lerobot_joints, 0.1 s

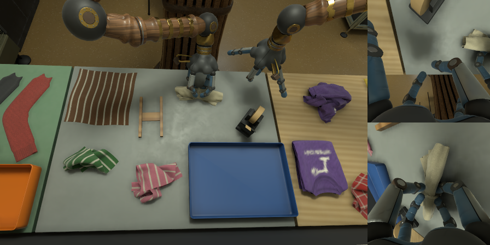R joints 23 59 -134 121 11 -91 -15, 429 2 26, 53 0 -85, -61 70 -38, 29, tips 0 -25 176, 24 6 174, 2 24 175, -22 -7 174. L joints 52 90 -137 136 52 -59 -130, 384 234 110, 0 0 -100, 71 -71 -1, 26, tips 0 23 179, 146 0 157, 0 -23 179, -146 0 158. Torso joints 478. Base. Camera 890 -125 800, -37 7 -93, 1 100 7
{"right_j1.pos": 23.2, "right_j2.pos": 59.2, "right_j3.pos": -134.2, "right_j4.pos": 120.8, "right_j5.pos": 11.2, "right_j6.pos": -91.3, "right_j7.pos": -15.0, "right_grip.pos": 15, "right_thumb_x.pos": 0.0, "right_thumb_y.pos": -25.5, "right_thumb_z.pos": 175.6, "right_index_x.pos": 23.8, "right_index_y.pos": 6.5, "right_index_z.pos": 174.3, "right_middle_x.pos": 2.3, "right_middle_y.pos": 23.5, "right_middle_z.pos": 174.9, "right_ring_x.pos": -22.0, "right_ring_y.pos": -7.1, "right_ring_z.pos": 174.1, "left_j1.pos": 51.6, "left_j2.pos": 90.3, "left_j3.pos": -137.4, "left_j4.pos": 136.3, "left_j5.pos": 52.0, "left_j6.pos": -59.5, "left_j7.pos": -129.6, "left_grip.pos": 13, "left_thumb_x.pos": 0.0, "left_thumb_y.pos": 23.1, "left_thumb_z.pos": 178.9, "left_index_x.pos": 146.4, "left_index_y.pos": 0.0, "left_index_z.pos": 157.3, "left_middle_x.pos": -0.1, "left_middle_y.pos": -22.6, "left_middle_z.pos": 178.7, "left_ring_x.pos": -145.9, "left_ring_y.pos": -0.1, "left_ring_z.pos": 157.6, "t1.pos": 478.3, "forward.pos": 0.0, "left.pos": 0.0, "turn_left.pos": 0.0}

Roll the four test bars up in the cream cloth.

{"right_j1.pos": 23.6, "right_j2.pos": 59.5, "right_j3.pos": -133.9, "right_j4.pos": 121.1, "right_j5.pos": 12.0, "right_j6.pos": -90.6, "right_j7.pos": -15.3, "right_grip.pos": 39, "right_thumb_x.pos": 0.0, "right_thumb_y.pos": -47.5, "right_thumb_z.pos": 178.6, "right_index_x.pos": 50.8, "right_index_y.pos": -1.6, "right_index_z.pos": 179.3, "right_middle_x.pos": -0.7, "right_middle_y.pos": 51.5, "right_middle_z.pos": 178.9, "right_ring_x.pos": -48.0, "right_ring_y.pos": 0.9, "right_ring_z.pos": 179.1, "left_j1.pos": 51.6, "left_j2.pos": 90.3, "left_j3.pos": -137.4, "left_j4.pos": 136.3, "left_j5.pos": 52.0, "left_j6.pos": -59.5, "left_j7.pos": -129.7, "left_grip.pos": 13, "left_thumb_x.pos": 0.0, "left_thumb_y.pos": 23.1, "left_thumb_z.pos": 178.9, "left_index_x.pos": 146.3, "left_index_y.pos": 0.0, "left_index_z.pos": 157.4, "left_middle_x.pos": -0.1, "left_middle_y.pos": -23.4, "left_middle_z.pos": 178.8, "left_ring_x.pos": -146.5, "left_ring_y.pos": 0.0, "left_ring_z.pos": 157.7, "t1.pos": 478.3, "forward.pos": 0.1, "left.pos": 0.0, "turn_left.pos": 0.0}
